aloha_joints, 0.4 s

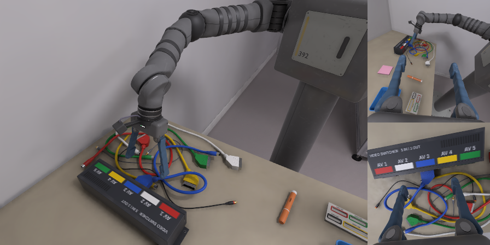R joints 90 16 -103 61 -112 78 -1, 710 -90 99, 22 8 -97, 42 -91 2, 124. L joints -4 32 58 135 -103 125 -64, 301 318 332, 45 -84 -29, -86 -49 10, 124. Camera 827 320 579, -41 -67 -62, -85 53 -1
[-0.077, 0.557, 1.020, 2.363, -1.795, 2.174, -1.124, 1.00, 1.563, 0.286, -1.799, 1.068, -1.952, 1.361, -0.019, 1.00]

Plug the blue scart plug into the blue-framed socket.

[-0.076, 0.557, 1.020, 2.364, -1.796, 2.174, -1.123, 1.00, 1.664, 0.397, -1.801, 1.282, -1.956, 1.435, 0.042, 1.00]
